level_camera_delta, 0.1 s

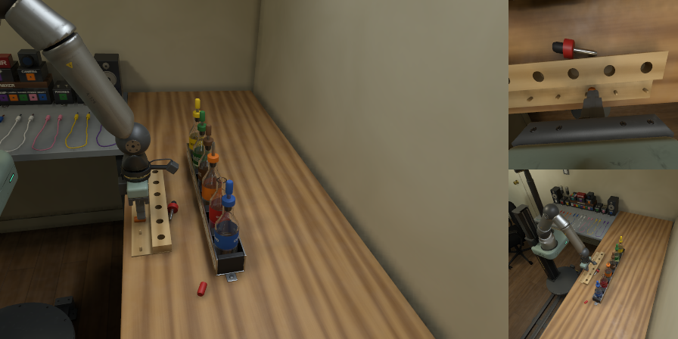R -245 624 730, 0 100 0, 27 0 -96, 0. Base. Camera 655, 5 53 85, 100 -9 0

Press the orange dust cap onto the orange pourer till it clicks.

R501502509500500500500 B500500500
